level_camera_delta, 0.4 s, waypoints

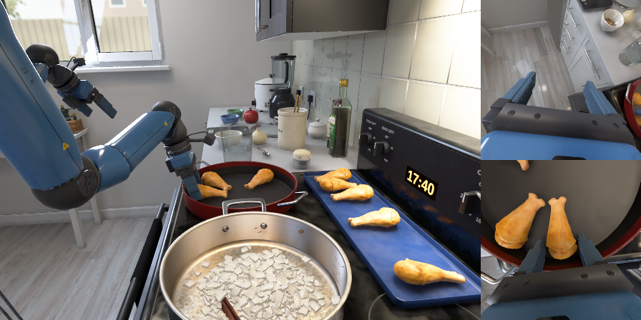R -132 361 755, 28 96 2, 8 0 -100, 63. L -458 169 952, 25 75 62, 93 0 -38, 94. Base. Camera 388, -1 34 94, 100 3 0

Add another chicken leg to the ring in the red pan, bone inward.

R501493500500500499500 L500500500499500499500 B500500500
